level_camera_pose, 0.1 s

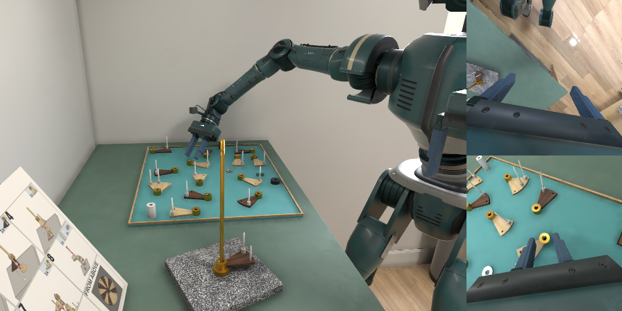R -136 462 1166, -41 74 -53, -79 0 62, 35. L 352 212 453, 0 100 0, 63 0 -78, 110. Base. Camera 504, 1 37 93, 100 -2 0
R466616542459574447421500562035 L588553363500600500563500422110 B500500500

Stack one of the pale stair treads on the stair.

R465618540459574447421500562035
